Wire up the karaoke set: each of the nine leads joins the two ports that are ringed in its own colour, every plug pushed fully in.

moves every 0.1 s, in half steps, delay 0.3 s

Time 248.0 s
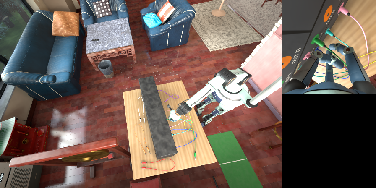C559 R543778350478597504595521523020t500528602i512507647m487501648e627694388

R520500504
hold
Rm499501500
hold
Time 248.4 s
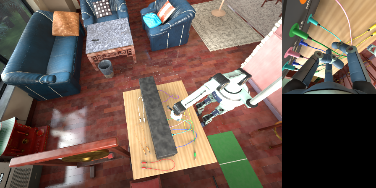C559 R552778351502600508597497524023t500528602i514508647m488507647e625698388

hold
hold
Ri511507500m489506500
Ri513508500m486508500
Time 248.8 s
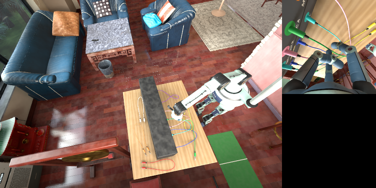C559 R552778351502600508597496524023t500528602i514508647m487507647e625698388

Ri525515505m475515505
Ri525515504m475515504
Ri526515501m475515501
Ri526515497m474515497
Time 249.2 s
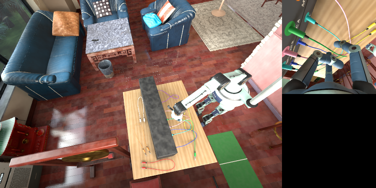C559 R552778351502600508597496524044t500528602i527516649m473515648e625698388

Ri524514496m477513496
Ri517510496m483510496
Rm491505498
hold
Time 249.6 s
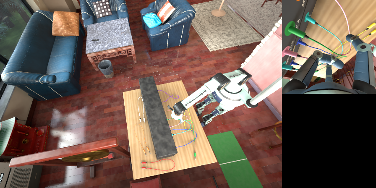C559 R552778351502600508597496524093t500528602i559534649m441534649e625698388

hold
Ri493496500m507496500
Ri482489503m517490503
Ri474485504m526485504
Ri475485502m526485502
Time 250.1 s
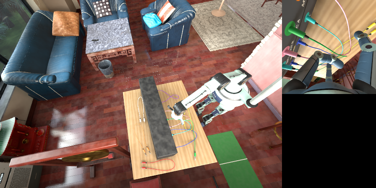C559 R552778351502600508597496524106t500528602i567539647m433539647e625698388

Ri477487500m524486500
Rt500500498i479488498m522487498
Ri481489498m520489497
Rt500500498i482490497m517490497
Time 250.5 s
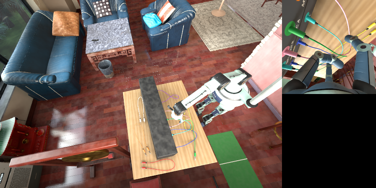C559 R552778351502600508597496524065t500528602i540523650m460523650e625698388

Ri488493498
hold
hold
Rt500500501
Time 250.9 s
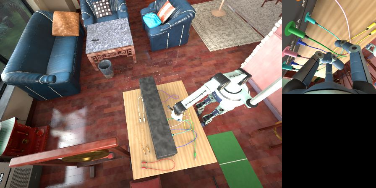C559 R552778351502600508597496524030t500528600i518511648m483510648e625698388

R502500498
R512502482502496502500t500500502
R523504462504490509500
R533504445510484520500t500500502
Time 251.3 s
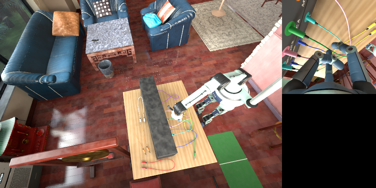C559 R552778351502600508597496524024t500528600i514508647m486508647e625698388

R540504438514478533500
R545506433511470539500
R547506432505464540500
R548508430497458538500
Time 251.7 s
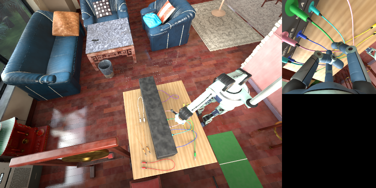C559 R558779341486598514593509535024t500528602i514508647m486508647e633691381

R551512426491452537500
R553516424484450532500
R553518422478448522500
R548518428473450511500
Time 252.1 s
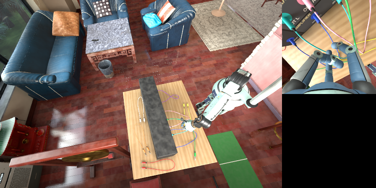C559 R568781325455589504572534561024t500528603i514508647m486508647e646681377

R542518437473454505500
R534518447476462499500
R527518456481468494500
R518518467485474493500
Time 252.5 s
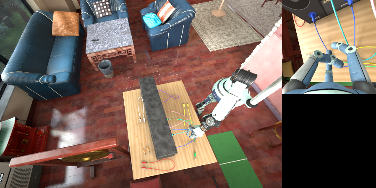C559 R579784308449581470541553574024t500528603i514508647m486508647e651677377

R509512473487482495500
R507510475489484496500
R513516472489480492500
R519526465488472486500
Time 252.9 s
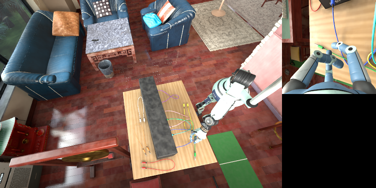C559 R584788299460578452528561574024t500528603i514508647m486508647e648679377

R519534465489470484500
R516538470492476486500
R510534478494484491500
R505528487497490493500
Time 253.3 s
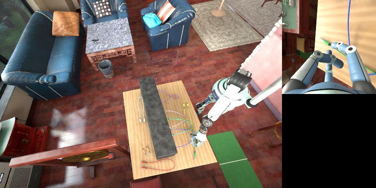C559 R589793291477576439519565574024t500528603i514508647m486508647e644685375

R501518494
R500510500
R500504500
hold
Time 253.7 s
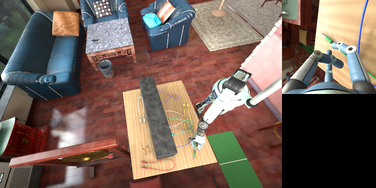C559 R590799288486576436517565574024t500528603i514508647m486508647e640691373

hold
R497508485500496500500
R493516472500494500500
R494522477
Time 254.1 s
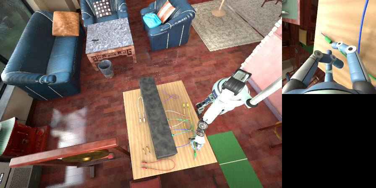C559 R590800288486575436517566574024t500528603i514508647m486508647e640691372

R498524489
R498520498
R500518500
R498512500
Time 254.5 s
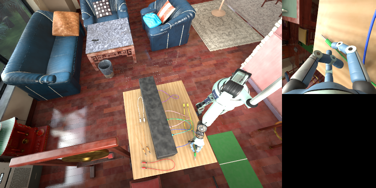C559 R589804283488576436515565574024t500528603i514508647m486508647e638697370

R498508500
hold
hold
hold
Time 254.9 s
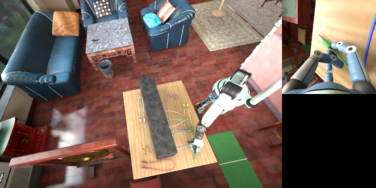C559 R589807283488576436515566574024t500528603i514508647m486508647e638699369

Ri492496499m508496499
Ri490494497m510495497
Ri490494496m510494496
Ri491495495m509495495
Ri488494493m512494493
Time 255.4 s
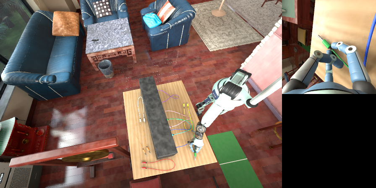C559 R589807283488575436515566574019t500528603i510506647m489506647e638699369

Ri486495492m513495492
Rt500500497i485497491m515497491
Ri483500491m516499491
Ri482502491m518502491
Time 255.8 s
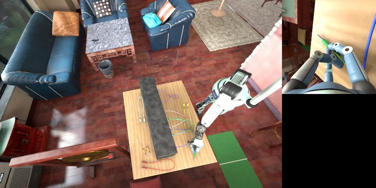C559 R589807283488575436515566574012t500528603i507501645m493501645e638699369

hold
hold
hold
R500488500
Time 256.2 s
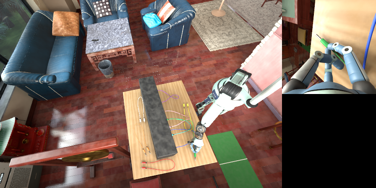C559 R589807283488575436515566574012t500528600i507502645m493502645e638699369

R500476500
R502468500
R500464500
R500474500
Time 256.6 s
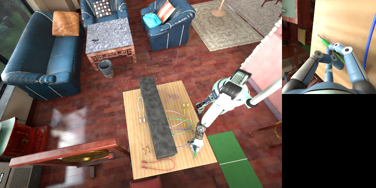C559 R589806283488575436515566574012t500528600i507503645m493503645e638697369

R500484500
R500492500
hold
hold
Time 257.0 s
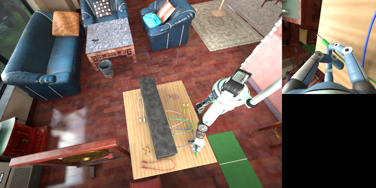C559 R589799283487575436515566574012t500528600i507503645m493503645e640694371

R504478503500504502500
R507452505497508504500
R512424510495518507500
R511408518497530507500
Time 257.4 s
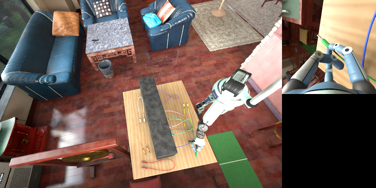C559 R589798283487575436515566574012t500528600i507503645m493503645e641692371

R507400530497536507500
R500400541497540507500
R492408553499542506500
R482416562499544504500
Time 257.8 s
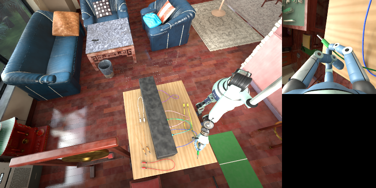C559 R591780287473572437524569568012t500528600i507503645m493503645e651677378

R469424569500548502500
R456438573500550498500
R441454574501552494500
R427466572501554492500
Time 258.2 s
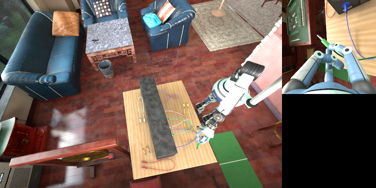C559 R588760299451570448542571556012t500528600i507503646m493503645e661664388

R414486559502554490500
R406504545500552488500
R416514525500540490500
R431518509499528494500
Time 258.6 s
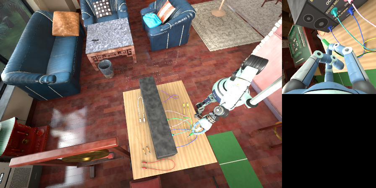C559 R574751316438573470564569535012t500528600i507503646m493503645e660663391

R453516501499518496500
R470514498498510500500
R482508499
R492504499
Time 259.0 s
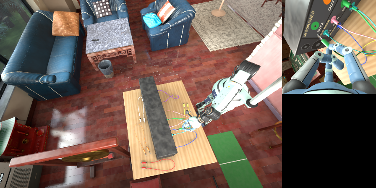C559 R558754321438578486576563516012t500528600i507503646m493503645e651671386

hold
hold
hold
hold
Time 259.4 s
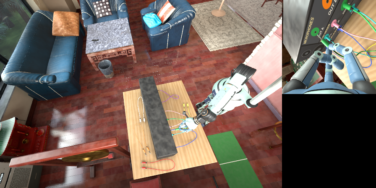C559 R554756321438577488576563513012t500528600i507503646m493503645e649673384

R490500498500500498500
R480500498501502496500
R482502499
R486500497
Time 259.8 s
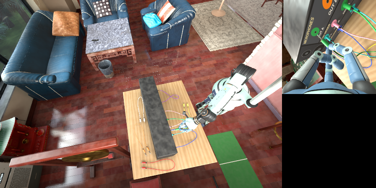C559 R554756321438577488576563514012t500528600i507503646m493503645e649673384

R486500497
R484500497
R488500498
hold
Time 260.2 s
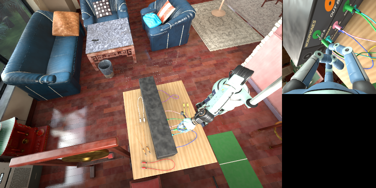C559 R550756321439578488577562513012t500528600i507503646m493503645e646676383

Rt500500502
hold
hold
Rt500500498i486499492
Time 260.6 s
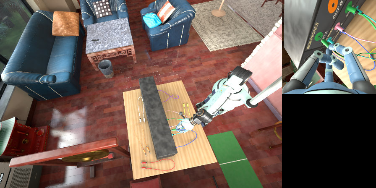C559 R549756320439578488577562513013t500528600i507504646m494504645e646677383

Rm515498491
Rm515498492
hold
Rt500500502
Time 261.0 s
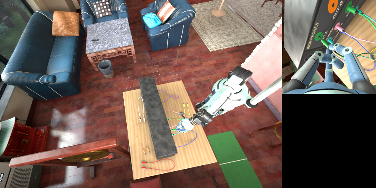C559 R549756320439578488577562513013t500528601i507504646m494504645e646677383

R494500499t500500503
R486500497500498500500
R478498496
R472496495i485496491m514495491
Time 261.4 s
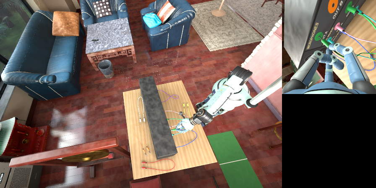C559 R548756320439578488577562513013t500528600i507504646m494505645e645677383

R469498494i485494491
R469496494
R467500494
R467500494
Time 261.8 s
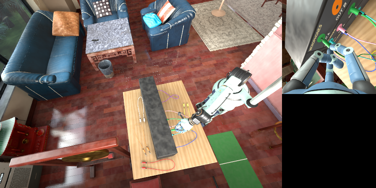C559 R545755319440579488577562514018t500528603i507509646m494509646e643680382

R472504495
hold
hold
hold
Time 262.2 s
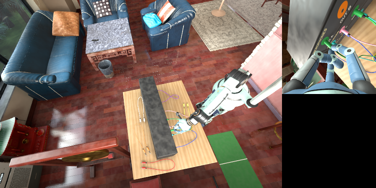C559 R542754319440579488578561514022t500528602i508512647m494513646e641682381

Ri499499499m500499499
Ri503502500m497502500
Ri505502500m495502500
Ri505500500m496500500
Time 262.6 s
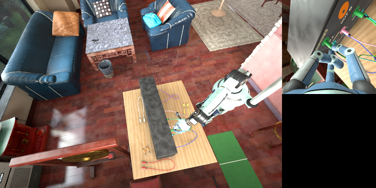C559 R542754319440579488578561514022t500528602i508512647m494513646e641682381

Rt500500499i504497500m498497500
Ri501495501m500495501
hold
Rt500500501i494500500m505500500
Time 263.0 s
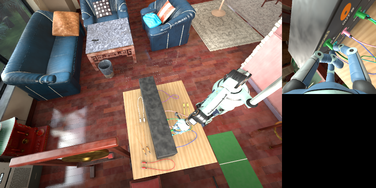C559 R540754319439579488577562514028t500528602i512515647m489516646e640683381

Ri490502499m509502498
Ri487503497m512503497
Ri485504495m515503495
R500502500i483503493m518502493
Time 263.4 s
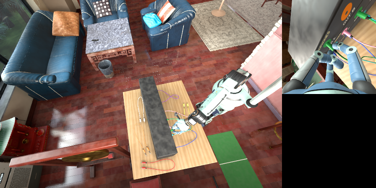C559 R539754318439578488577562514026t500528602i513512648m488513648e640683381

R504502501i482503491m520501490
R523496508499502496500
R548490517498510491500
R574492538494526487500
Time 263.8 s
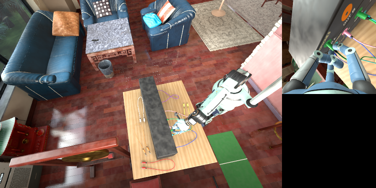C559 R539754319439578488577562514027t500528603i511514648m489514648e641683381

R589498557489542482500i506495502m495496501
R586512571490554480500i507492502m493493501
R577526576492558480500i507492501m493493501
R570536580495558481500m495496500
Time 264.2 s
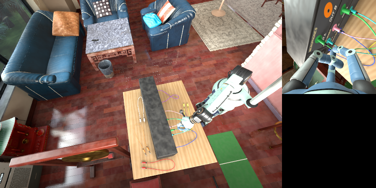C559 R554753326444583494583555495026t500528603i506517646m495516646e648673386

R566542582497560483500i503498500m497498500
R562548583501562486500
R557554584504564489500i501499500m499499500
R552558583508564491500
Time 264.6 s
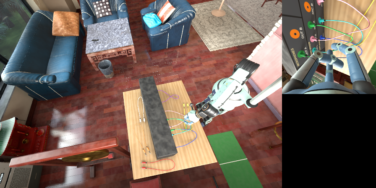C559 R570760344457589511579543457023t500528603i512509647m488509646e653667391

R548562582509564494500
R546564580513564496500
R544568580516564499500
R539572574520562502500
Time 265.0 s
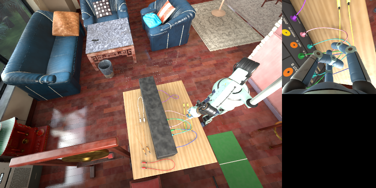C559 R582773363472591531553542426023t500528603i513508647m487508646e652667391

R534576569522560504500
R527568554520548504500
R518556536516534503500
R510544522510520502500
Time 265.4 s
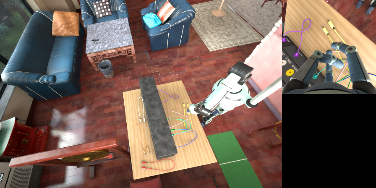C559 R592789380491585552514553416023t500528603i513508647m487508646e644675387

R506530511504508499500
R504518503
R500508500500500498500
R500502500
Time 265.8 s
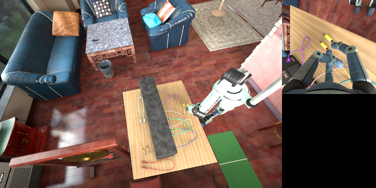C559 R595799386500580560499560420023t500528603i513508647m487508646e638683384

R500502500
hold
hold
R499508516
